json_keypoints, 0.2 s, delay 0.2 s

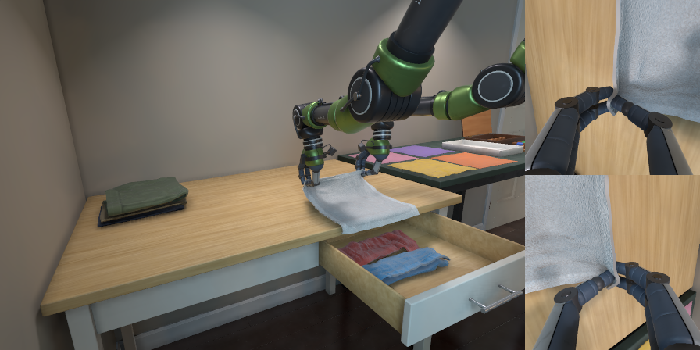R 702 -117 892, 49 12 -86, 87 -1 50, 0, tips 0 -5 142, 12 6 144, -12 7 145. L 698 122 893, 49 -13 -86, -87 0 -50, 0, tips 0 5 141, 12 -7 144, -12 -7 144. Base. Camera -130 625 1184, 89 -37 -26, -39 -92 -5
{"right": {"points": [643.0, -131.0, 995.2, 693.5, -116.7, 886.8, 710.8, -116.8, 896.7], "thumb": [0.0, -4.5, 141.7], "index": [11.5, 6.2, 144.2], "middle": [-11.5, 7.2, 144.9]}, "left": {"points": [639.0, 137.3, 996.1, 689.7, 122.3, 887.9, 707.0, 122.3, 897.8], "thumb": [0.0, 5.4, 141.3], "index": [11.5, -6.5, 144.2], "middle": [-11.5, -6.9, 144.0]}, "base": [0.0, 0.0, 0.000]}

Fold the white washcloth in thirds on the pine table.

{"right": {"points": [626.2, -130.7, 997.8, 677.9, -116.5, 890.0, 695.1, -116.7, 900.1], "thumb": [0.0, 13.1, 131.2], "index": [11.5, -8.1, 137.1], "middle": [-11.5, -8.4, 136.8]}, "left": {"points": [622.8, 137.3, 999.8, 674.4, 122.2, 892.0, 691.6, 122.2, 902.2], "thumb": [0.0, -11.3, 132.0], "index": [11.5, 7.5, 137.0], "middle": [-11.5, 7.1, 137.4]}, "base": [0.1, 0.1, 0.000]}
